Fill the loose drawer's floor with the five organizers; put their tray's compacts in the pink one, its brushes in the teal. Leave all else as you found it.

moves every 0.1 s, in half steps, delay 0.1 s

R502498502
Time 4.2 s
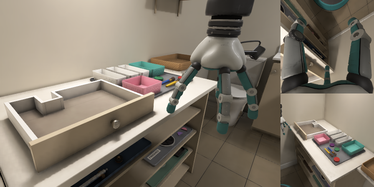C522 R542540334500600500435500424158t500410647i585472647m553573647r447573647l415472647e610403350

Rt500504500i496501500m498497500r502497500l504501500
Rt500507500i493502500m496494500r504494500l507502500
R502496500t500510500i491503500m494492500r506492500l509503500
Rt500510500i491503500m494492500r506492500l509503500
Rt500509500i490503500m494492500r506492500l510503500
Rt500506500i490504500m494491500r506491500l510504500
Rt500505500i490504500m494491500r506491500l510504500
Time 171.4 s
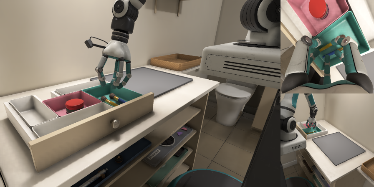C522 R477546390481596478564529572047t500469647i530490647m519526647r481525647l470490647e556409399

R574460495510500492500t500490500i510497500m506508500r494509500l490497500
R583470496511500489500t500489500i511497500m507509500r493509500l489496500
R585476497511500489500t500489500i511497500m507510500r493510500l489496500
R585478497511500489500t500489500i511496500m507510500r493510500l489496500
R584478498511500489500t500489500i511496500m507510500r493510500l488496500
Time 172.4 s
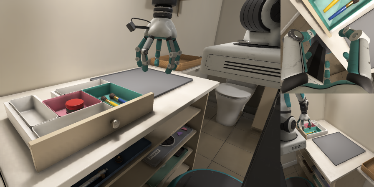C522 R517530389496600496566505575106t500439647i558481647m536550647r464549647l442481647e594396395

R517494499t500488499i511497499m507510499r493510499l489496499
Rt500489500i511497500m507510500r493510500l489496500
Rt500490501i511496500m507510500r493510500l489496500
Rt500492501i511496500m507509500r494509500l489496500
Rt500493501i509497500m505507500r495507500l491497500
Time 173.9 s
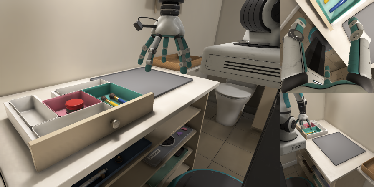C522 R524529389500600499566501575158t500410646i586472647m553573647r447573647l414472647e598396395

hold
hold
hold
hold
hold
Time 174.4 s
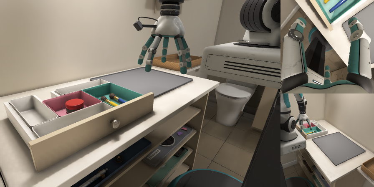C522 R524529389500600499566501575158t500410646i586472647m553573647r447573647l414472647e598396395

done
